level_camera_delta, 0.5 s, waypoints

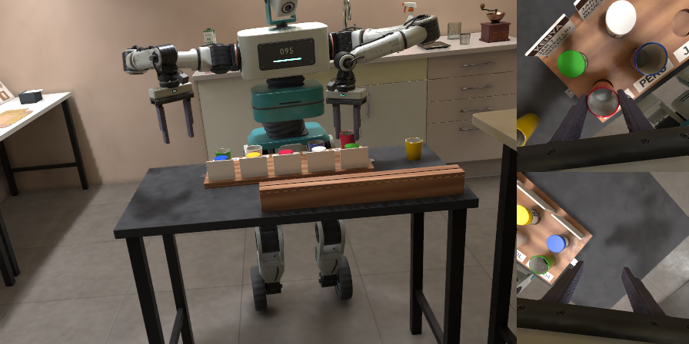R -304 458 1559, 0 100 0, -84 0 -54, 74. L 257 556 1695, 0 100 0, -84 0 54, 57. Base. Camera 642, -4 36 93, 99 10 0

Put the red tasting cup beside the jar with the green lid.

R500500500500500500500 L500509500500500500497 B500500500
